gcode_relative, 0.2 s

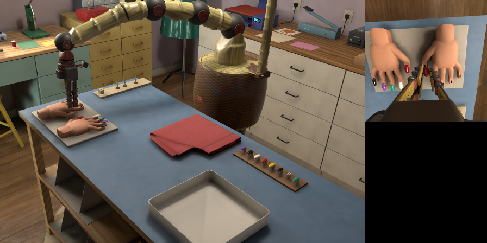R 850 -62 884, 2 0 -100, 17 -99 0, 16. Camera 1233 1491 1661, -47 -74 -49, -86 52 3

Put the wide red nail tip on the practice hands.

G91 G1 X1.0 Y-0.8 Z-6.9 A-0.1 B0.3 C0.0 S10.0
